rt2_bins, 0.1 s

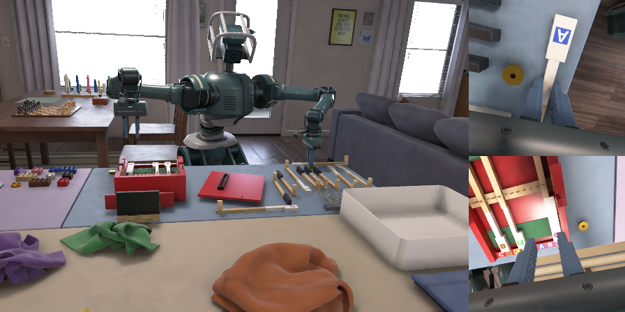R 217 -569 176, -1 0 -100, -43 -90 0, 28. L 450 162 17, 1 0 -100, -90 44 -1, 12. Base. Camera 1450 -1042 507, -76 58 -30, 60 80 4

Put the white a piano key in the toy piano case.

0 128 128 128 128 128 128 189 128 128 138 128 128 128 255 128 128 128
